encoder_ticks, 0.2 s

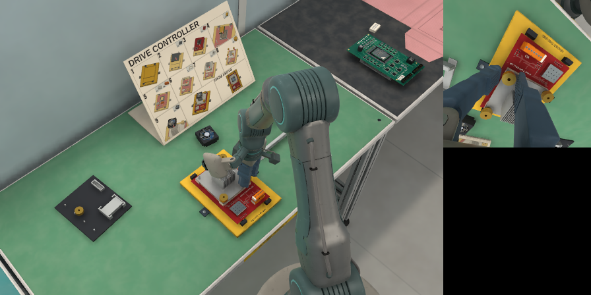R joints 22 31 120 8 32 -49, 450 -151 51, -2 10 -100, -33 94 10, 31. Torso joints 175. Base. Camera -120 407 1273, 46 -38 -80, -63 -78 1
2302,2400,3417,2145,2415,1492,31,175,0,0,2048

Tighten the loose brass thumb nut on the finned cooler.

2296,2403,3411,2095,2435,1226,31,175,0,0,2048
